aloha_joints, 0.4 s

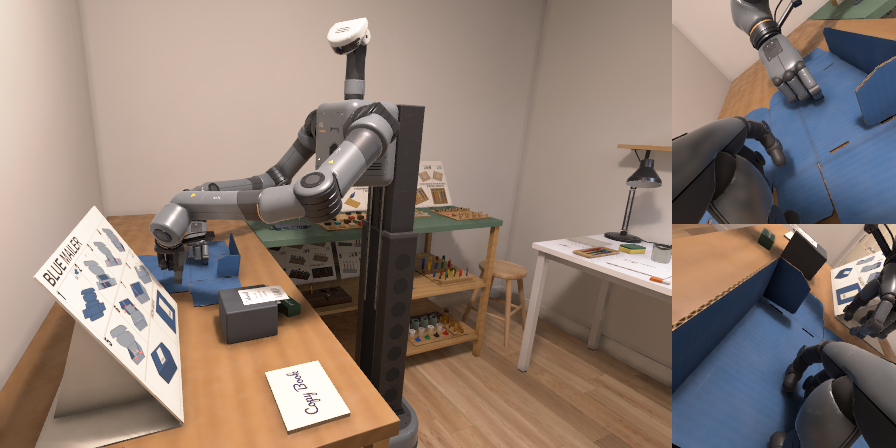R joints 21 38 -35 96 70 -67 -52, 507 -128 0, 1 -2 -100, 10 99 -2, 25, tips 17 18 107, 26 74 107, 6 44 74, -13 40 66. L joints 44 40 -53 81 94 -54 -55, 583 70 41, 1 -12 -99, -12 98 -12, 28, tips 18 -16 108, 27 -77 109, 6 -44 75, -13 -41 67. Torso joints 748. Base. Camera 551 1112 452, -37 -89 -25, -93 37 4
[0.765, 0.700, -0.917, 1.416, 1.642, -0.935, -0.951, 0.30, 0.018, -0.016, 0.108, 0.027, -0.077, 0.109, 0.006, -0.044, 0.075, -0.013, -0.041, 0.067, 0.365, 0.663, -0.618, 1.682, 1.230, -1.163, -0.910, 0.26, 0.017, 0.018, 0.107, 0.026, 0.074, 0.107, 0.006, 0.044, 0.074, -0.013, 0.040, 0.066, 0.748, 0.000, 0.000, 0.000]

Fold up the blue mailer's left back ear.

[0.768, 0.674, -0.928, 1.372, 1.634, -0.933, -0.969, 0.30, 0.017, -0.015, 0.107, 0.027, -0.078, 0.109, 0.006, -0.043, 0.075, -0.013, -0.041, 0.066, 0.359, 0.645, -0.628, 1.636, 1.240, -1.140, -0.947, 0.29, 0.017, 0.016, 0.107, 0.026, 0.077, 0.109, 0.006, 0.044, 0.073, -0.013, 0.040, 0.065, 0.746, 0.000, 0.000, 0.000]
